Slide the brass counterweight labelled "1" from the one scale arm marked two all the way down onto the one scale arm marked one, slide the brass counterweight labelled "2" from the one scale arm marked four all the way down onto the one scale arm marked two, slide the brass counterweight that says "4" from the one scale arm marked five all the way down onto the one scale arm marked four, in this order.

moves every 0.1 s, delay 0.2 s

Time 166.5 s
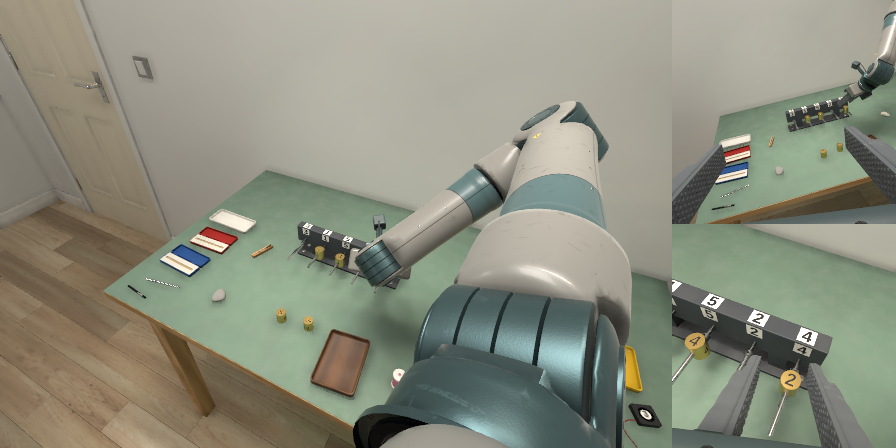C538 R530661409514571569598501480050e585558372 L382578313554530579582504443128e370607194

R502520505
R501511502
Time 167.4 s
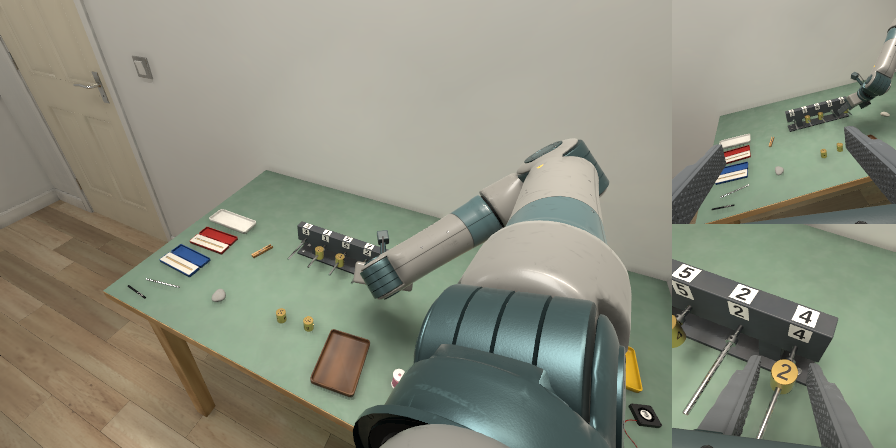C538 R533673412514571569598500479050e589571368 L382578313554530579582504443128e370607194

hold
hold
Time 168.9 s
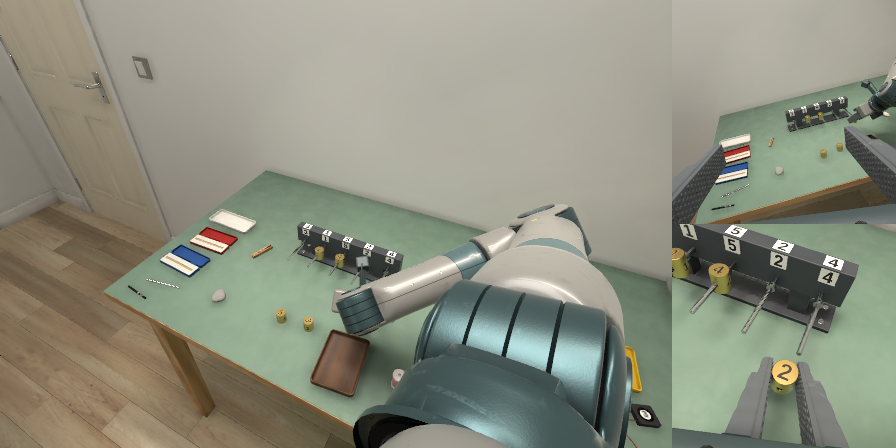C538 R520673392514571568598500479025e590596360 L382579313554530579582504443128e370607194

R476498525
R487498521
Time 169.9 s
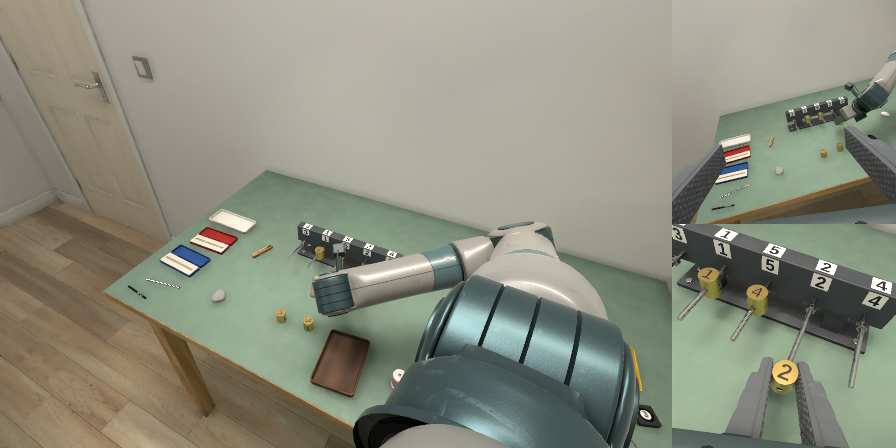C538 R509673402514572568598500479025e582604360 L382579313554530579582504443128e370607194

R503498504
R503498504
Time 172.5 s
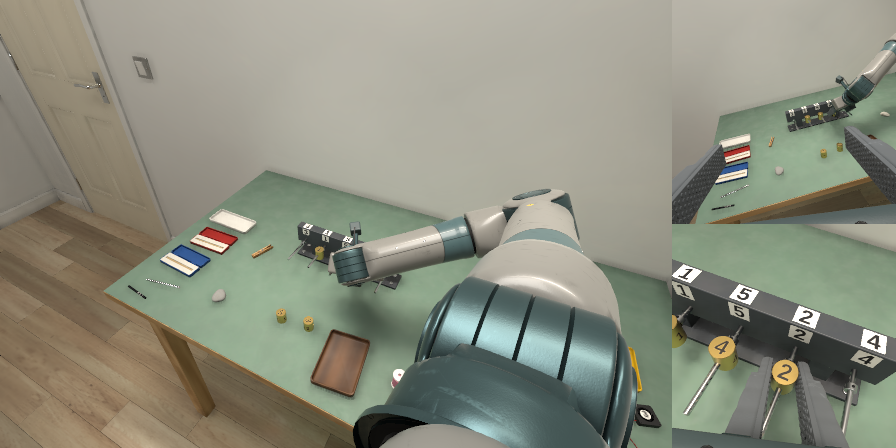C538 R518673420514571569598500479040e586591365 L382579313554530579582504443128e370607194

hold
R500495496
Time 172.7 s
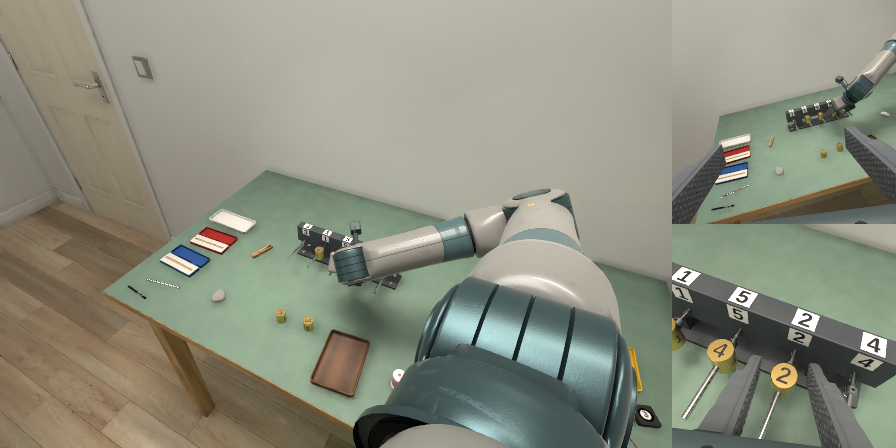C538 R519673420514571569598500479050e586591364 L382579313554530579582504443128e370607194

R500489495
R499478492
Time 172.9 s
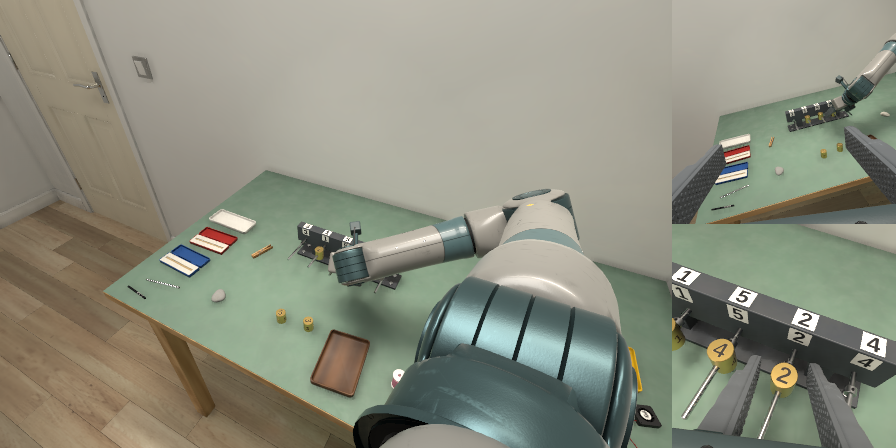C538 R518673420514571569598500479050e586591364 L382579313554530579582504443128e370607194

R498465489
R494458489
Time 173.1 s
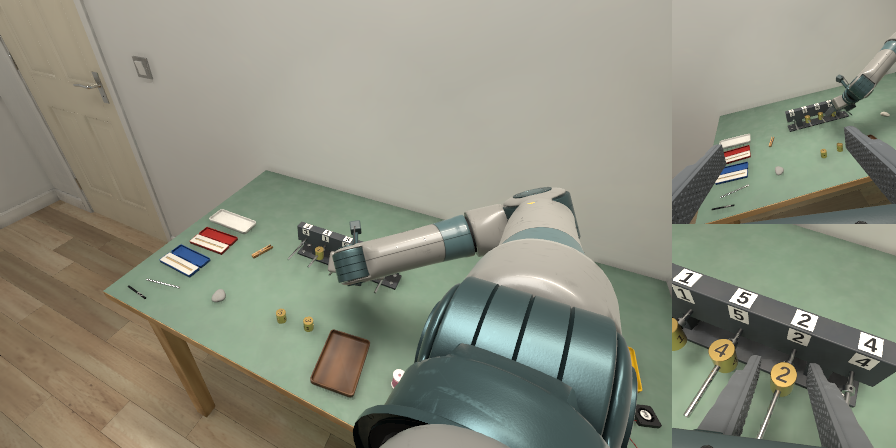C538 R518671419514571569598500479050e586590365 L382579313554530579582504443128e370607194

R487459492501500499500
R478469499
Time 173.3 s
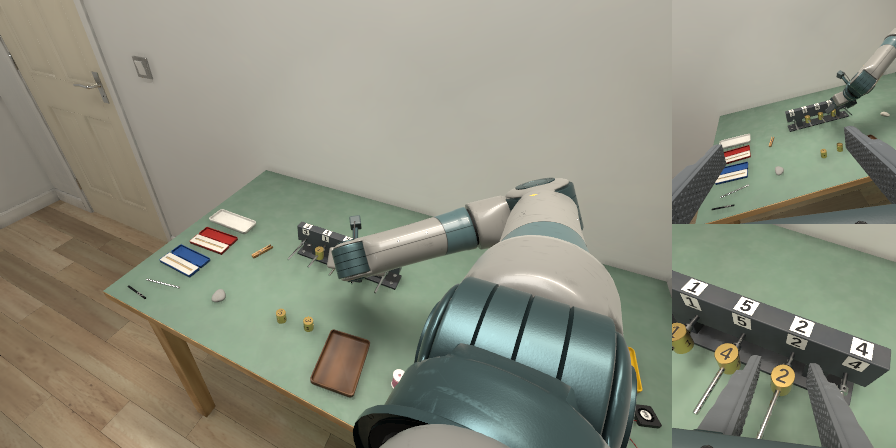C538 R518664417514571569598500480050e587583367 L382579313554530579582504443128e370607194

R468482508502500499500
R465498514
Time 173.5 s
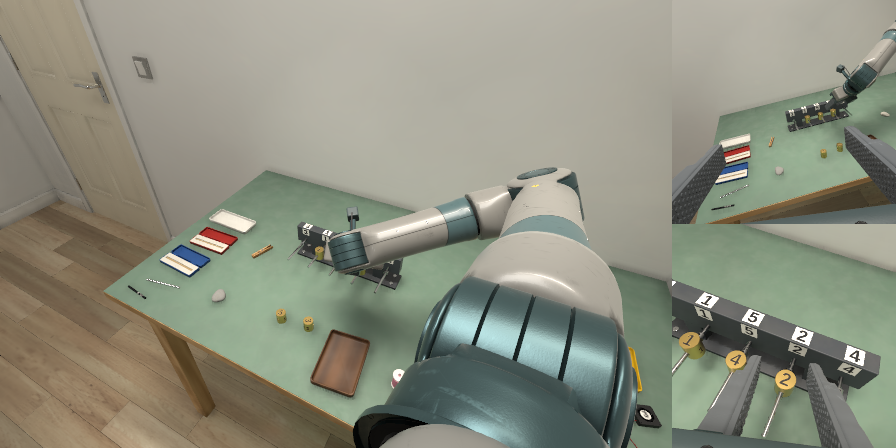C538 R516659417514571569598500480050e586582367 L382579313554530579582504443128e370607194

R469513518503500499500
R479526518
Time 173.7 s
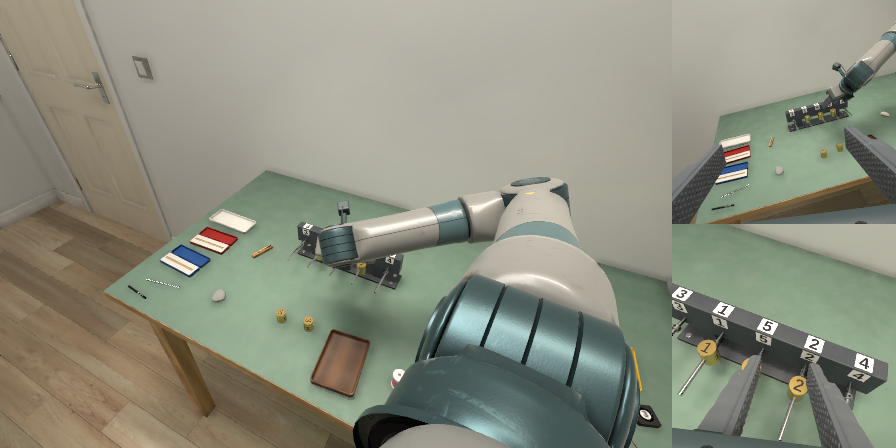C538 R510657418515570570598500480050e584586367 L382579313554530579582504443128e370607194

R490537516502500500500
R498537513
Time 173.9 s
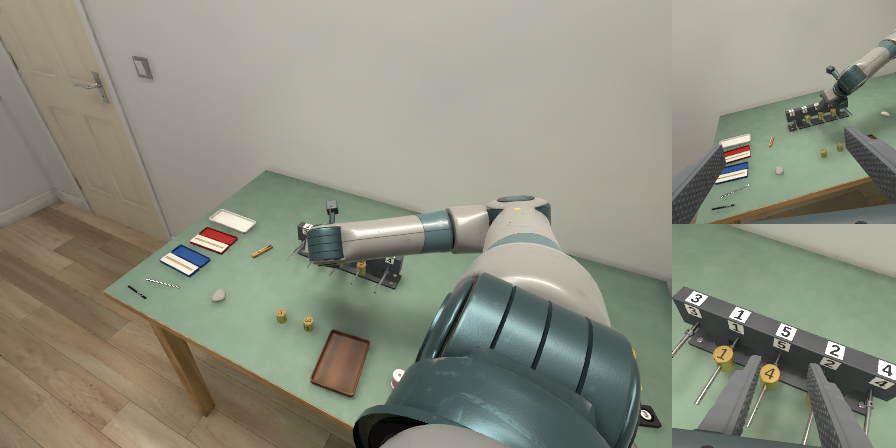C538 R505659421515569570598499479050e580595367 L382579313554530579582504443128e370607194

R501531509
R502521505e496515493
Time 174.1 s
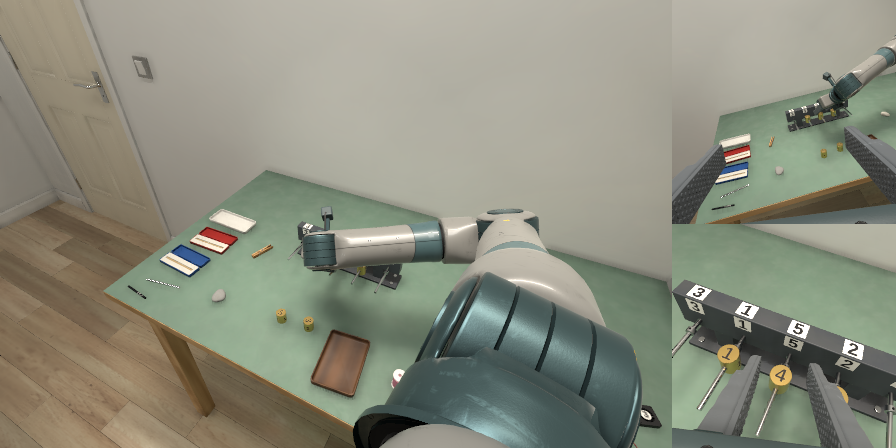C538 R504666424516569571598499479050e576601365 L382579313554530579582504443128e371607194

hold
hold
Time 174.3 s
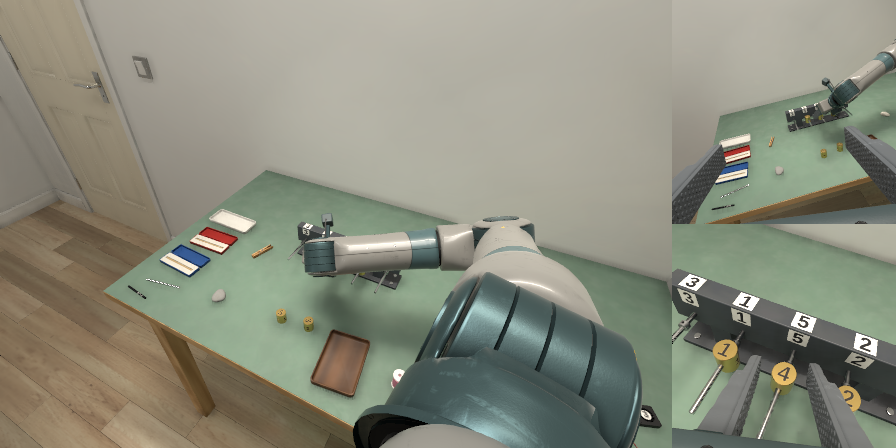C538 R504671426516568571598500479050e575604364 L382579313554530579582504443128e370607194

hold
R501499499
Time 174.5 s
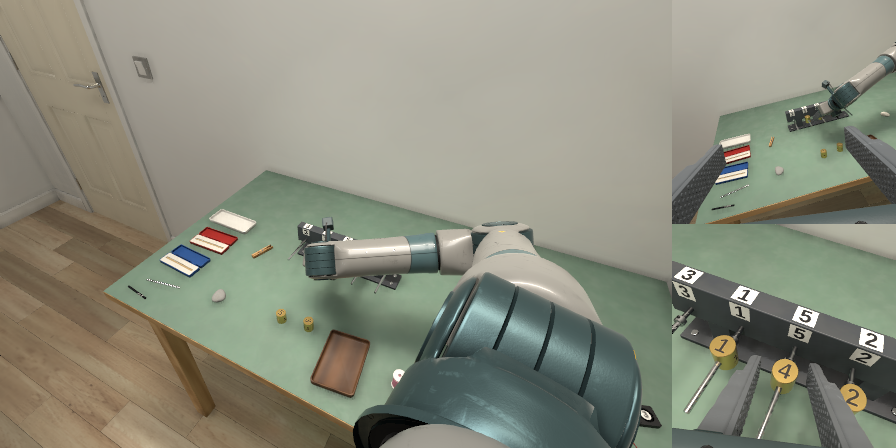C538 R504673426515568571598500479050e575606363 L382579313554530579582504443128e370607194

hold
R501499499501500500463
hold
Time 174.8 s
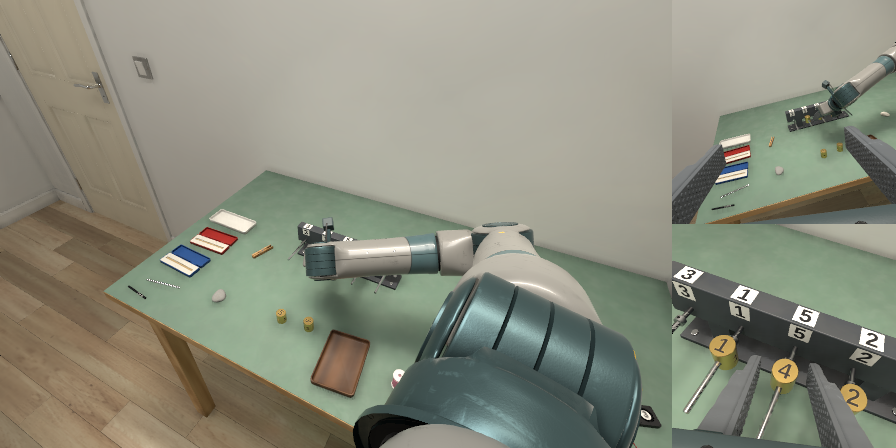C538 R504673427515568571598500479050e575606363 L382579313554530579582504443128e371607194

hold
hold
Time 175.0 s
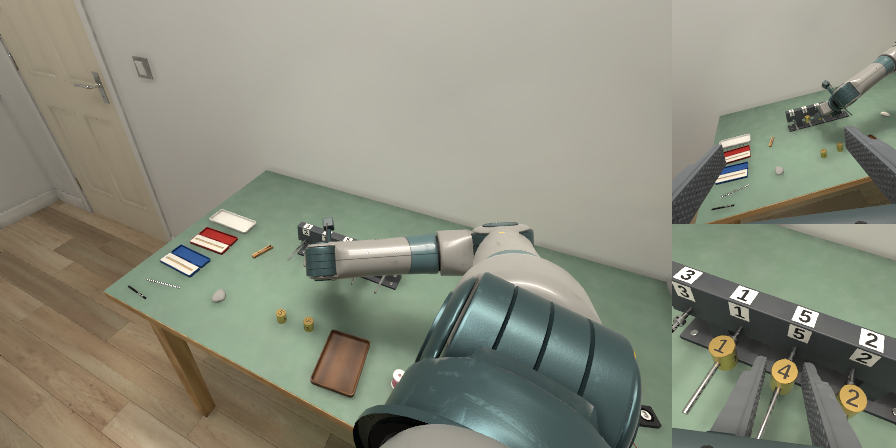C538 R504673427515568572598500479025e575606363 L382579313554530579582504443128e371607194

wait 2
R497498492
R493498484
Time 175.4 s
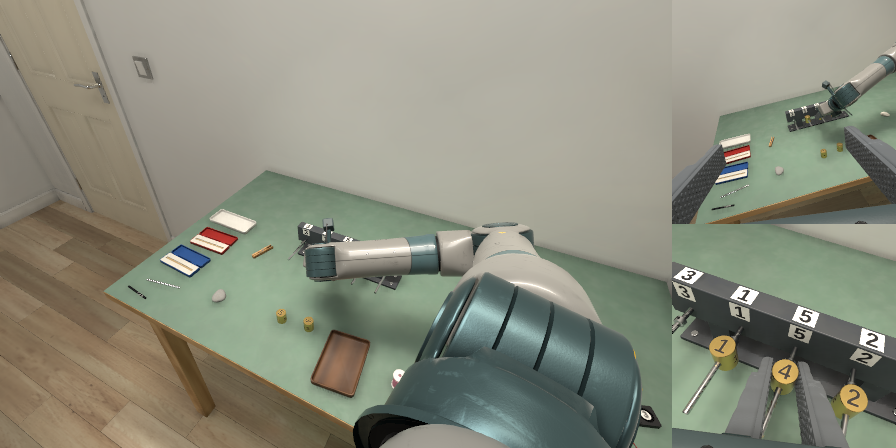C538 R504673427515568572598500479025e575606363 L382579313554530579582504443128e371607194

R487498472
R482498464500500500500
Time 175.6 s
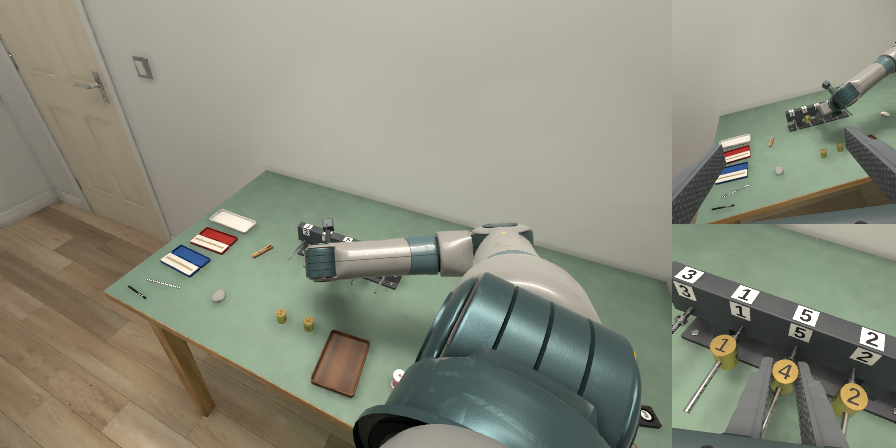C538 R504673426515568572598500479025e575607363 L382579313554530579582504443128e371607194

R479498457
R479498456
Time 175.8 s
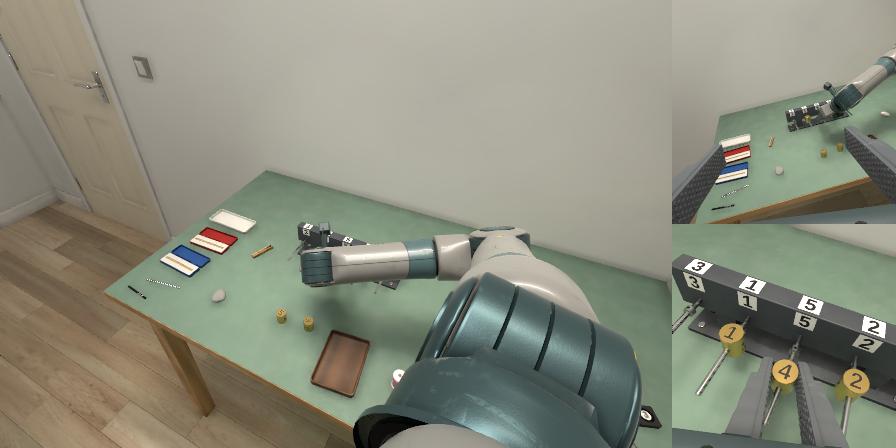C538 R501673421515568572598500479025e574608362 L382579313554530579582504443128e371607194

R484499460
R493499466
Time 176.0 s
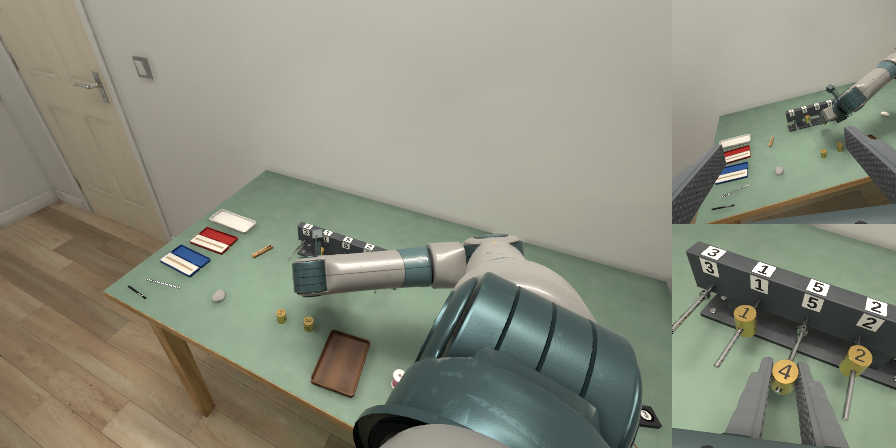C538 R498673414515568572598500479025e572612361 L382579313554530579582504443128e371607194

R510498469
R527498471
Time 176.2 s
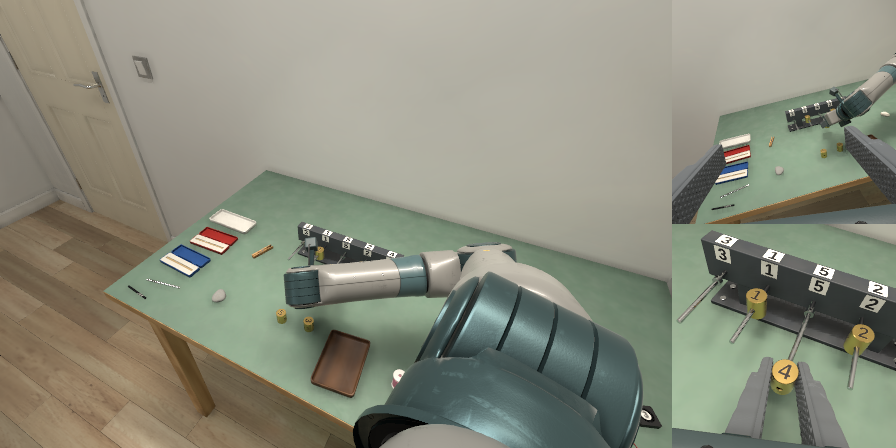C538 R495673408515568572598500479025e570615360 L382579313554530579582504443128e371607194

R544499472
R555499473
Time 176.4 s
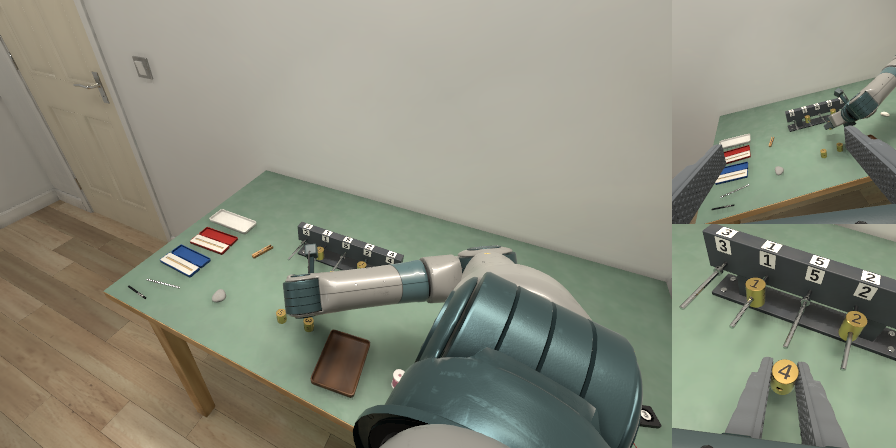C538 R497673403515568572598500479025e570617359 L383579313554530579582504443128e371607194

R558499476
R555498481
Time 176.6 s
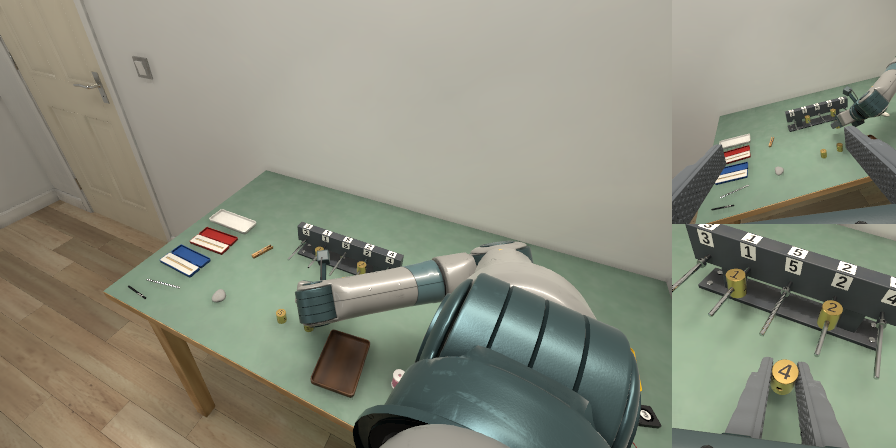C538 R504673399515568572598501480025e576613358 L382579313554530579582504443128e371607194

R544498490
R531498498
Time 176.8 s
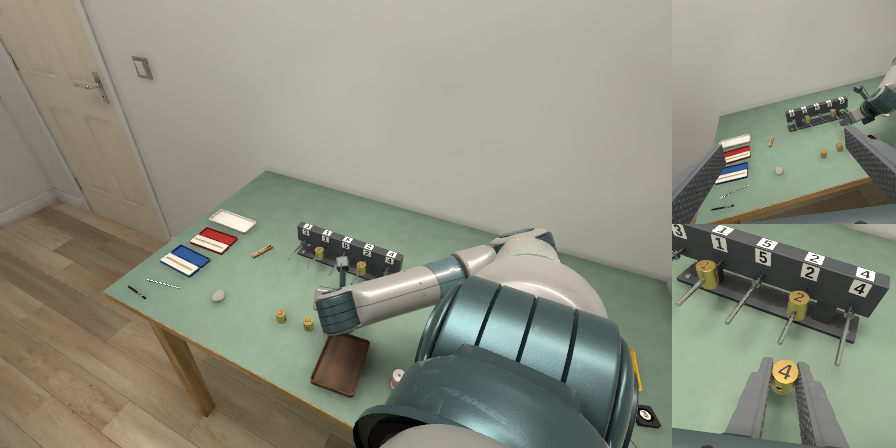C538 R516673394514568572598501480025e586602359 L382579313554530579582504443128e370607194

R517499501
hold
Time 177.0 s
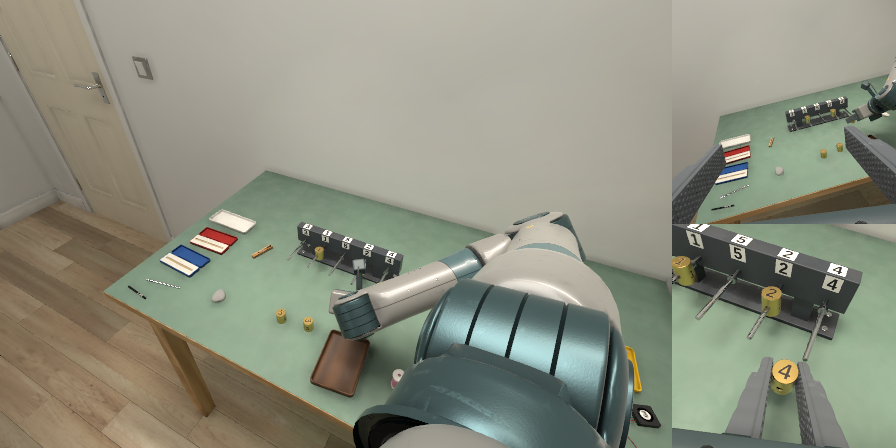C538 R521673394514568572598501480025e588599359 L382579313554530579582504443128e370607194

hold
R501498499
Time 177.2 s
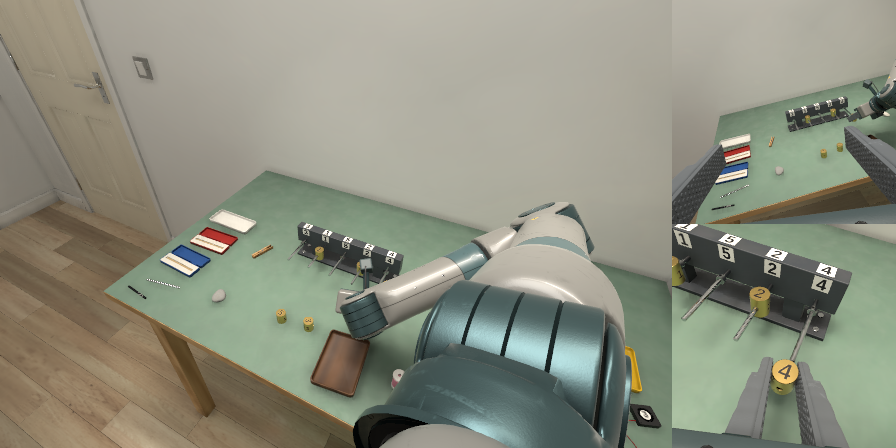C538 R523673394515568572598500479025e590595360 L382579313554530579582504443128e370607194

hold
hold
R501498501
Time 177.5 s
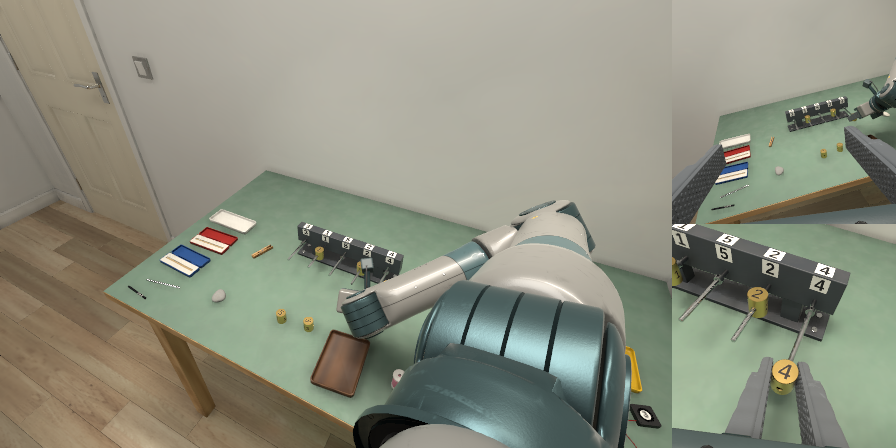C538 R524673394515568572598500479025e590594360 L382579313554530579582504443128e370607194

R502498503
R503498504
R504499504
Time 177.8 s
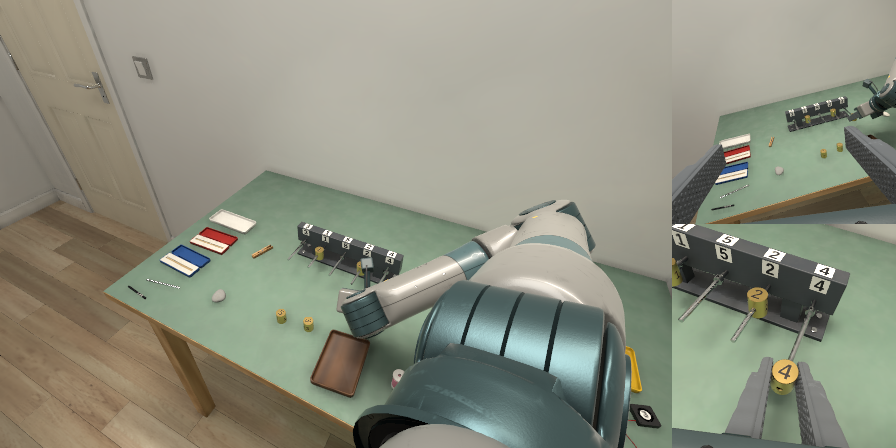C538 R524673394515568572598500479025e591594360 L382579313554530579582504443128e370607194

R503499503
hold
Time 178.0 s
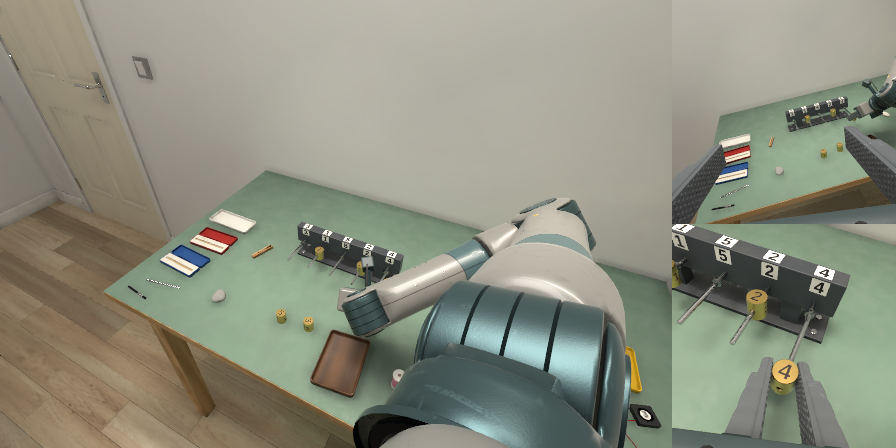C538 R524673395515568572598500479025e591593361 L382579313554530579582504443128e370607194

hold
hold
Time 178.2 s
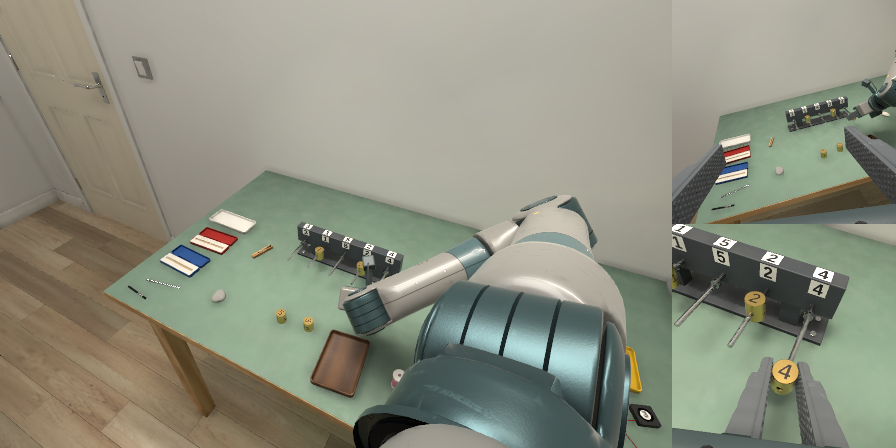C538 R525673396515568572598500479025e591592361 L382579313554530579582504443128e370607194

R503498504
R507498511
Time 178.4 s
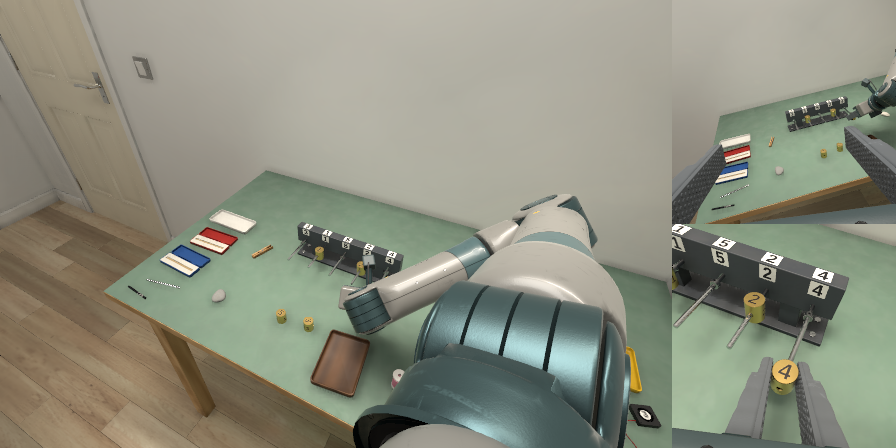C538 R525673396515568572598500479025e591592361 L382579313554530579582504443128e370607194

R512498521
R515499527
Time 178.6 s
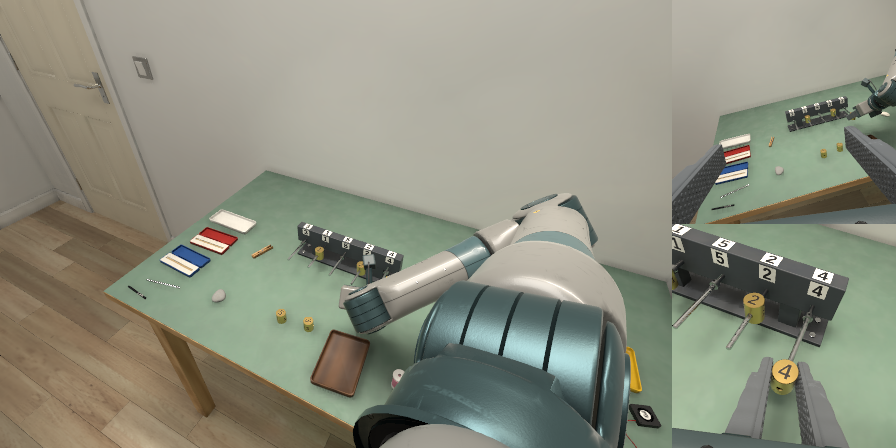C538 R525673397515568572598500479025e591591361 L382579313554530579582504443128e370607194

R517498531
R517498531
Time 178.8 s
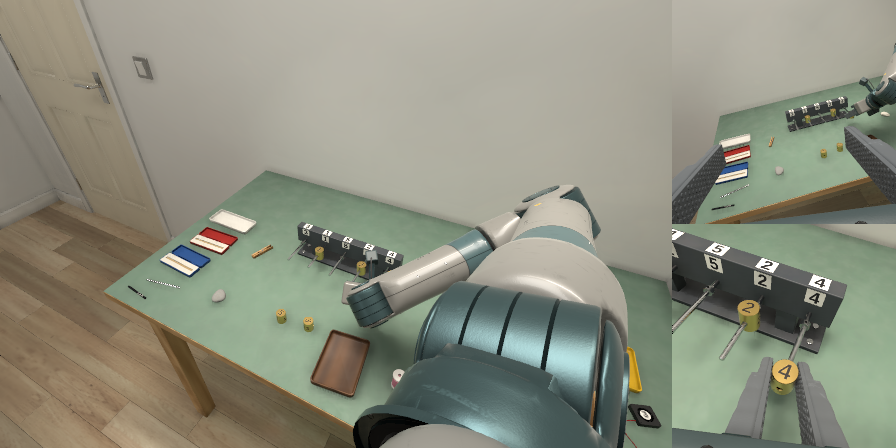C538 R527673401515568572598500479025e591588362 L382579313554530579582504443128e370607194

R514498526
R510498518
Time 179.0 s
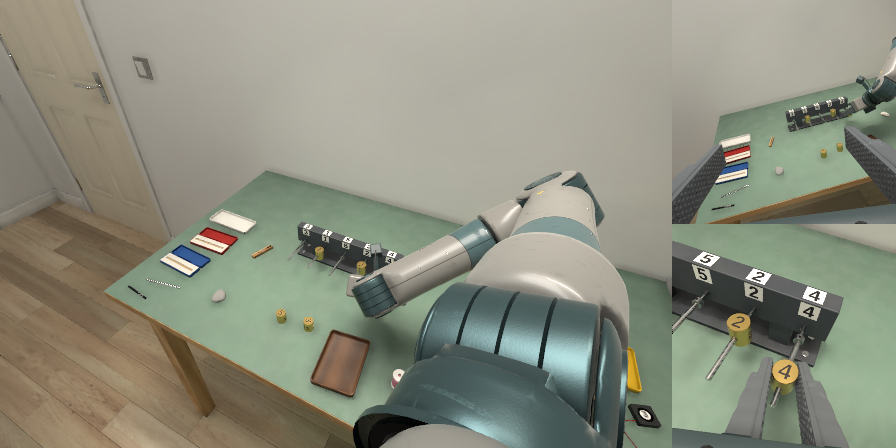C538 R530673408515568572598500479025e591580365 L382579313554530579582504443128e370607194

R506498509
hold
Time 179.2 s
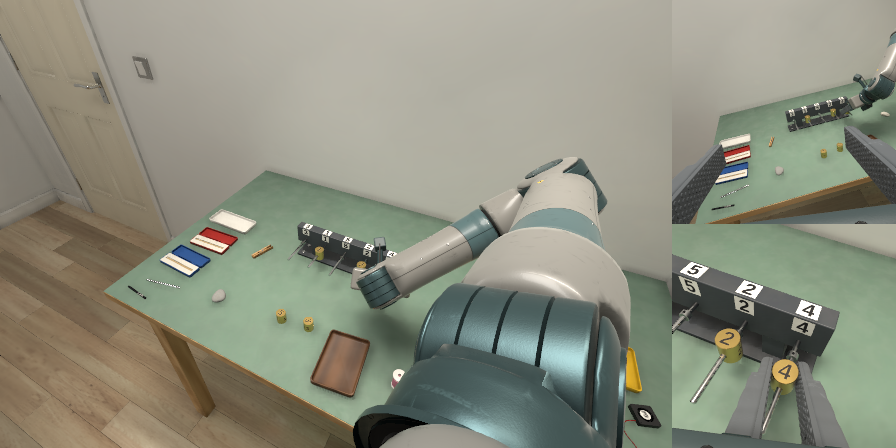C538 R532673411515568571598500479025e591578366 L382579313554530579582504443128e370607194

hold
hold
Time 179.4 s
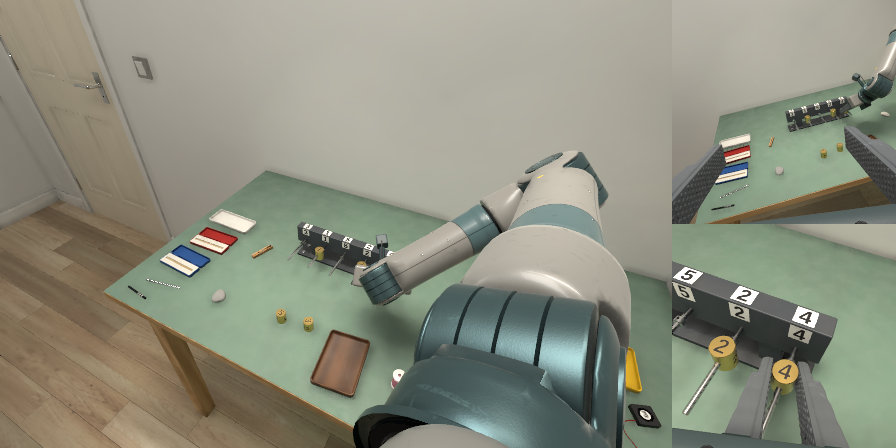C538 R533673412515568571598500479025e590575366 L382579313554530579582504443128e370607194

hold
R501498500500500500525
hold
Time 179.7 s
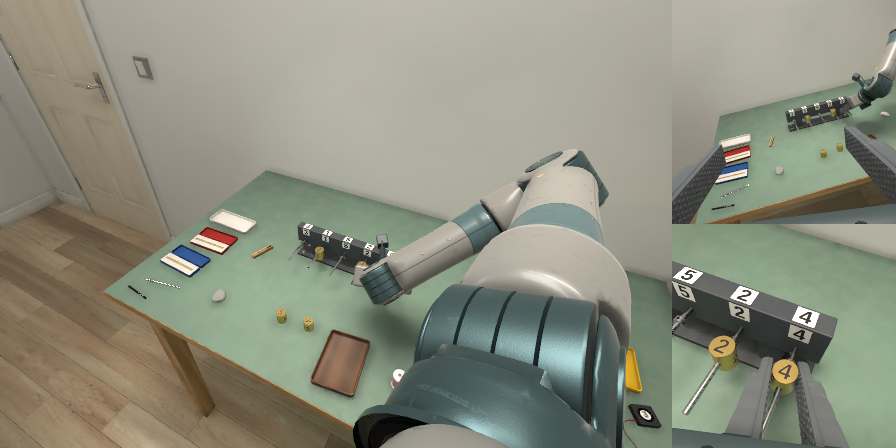C538 R533673412515568571598500479025e590575367 L382579313554530579582504443128e371607194

hold
R500499499
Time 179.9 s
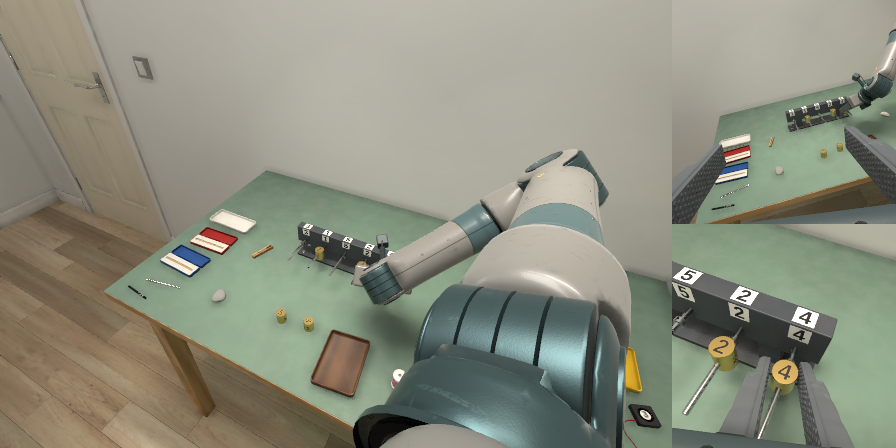C538 R533673412515568571598500479046e590575367 L382579313554530579582504443128e370607194

R500495498
R500489497
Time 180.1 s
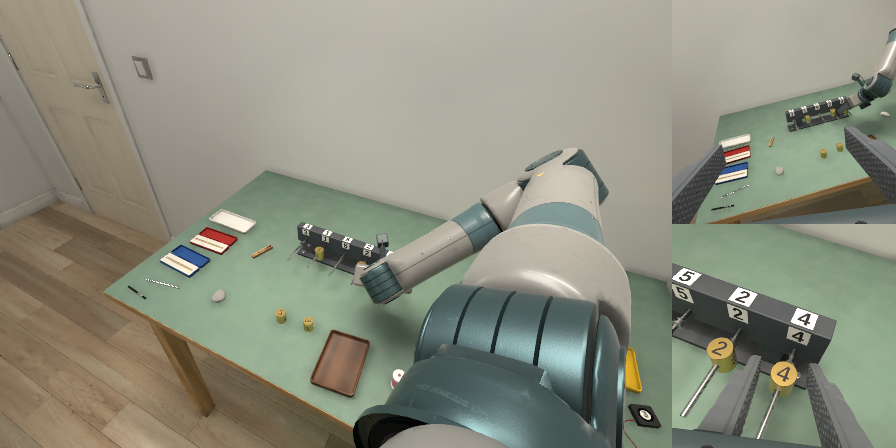C538 R533673412515568571598500479050e590574367 L382579313554530579582504443128e370607194

R500478496
R500466495
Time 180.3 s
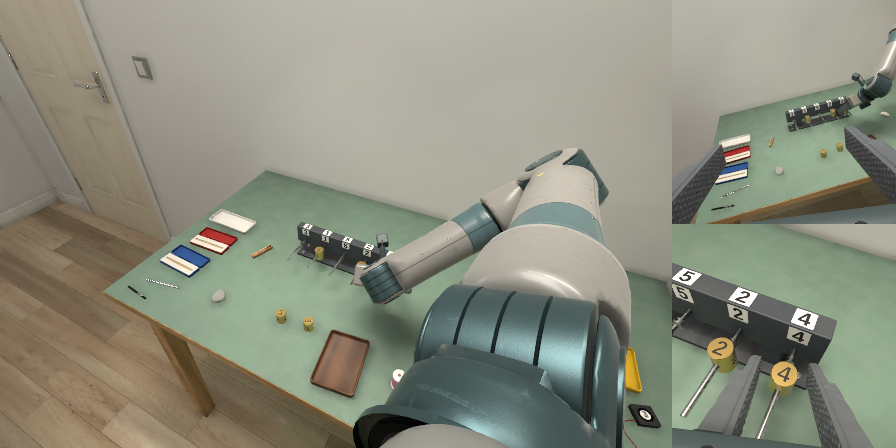C538 R533673413515569571598500479050e590574367 L382579313554530579582504443128e370607194

R499454494
R499445493e468421519
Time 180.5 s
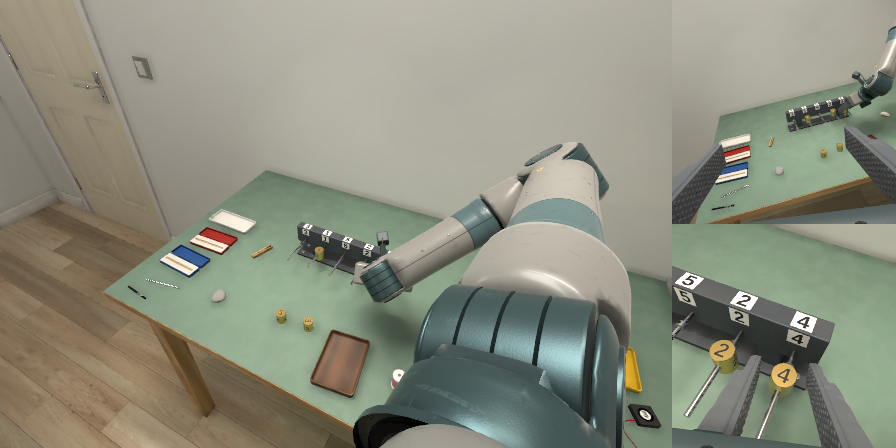C538 R533670412515568571598500480050e589571368 L382579313554530579582504443128e370607194

R499442492
R500444492
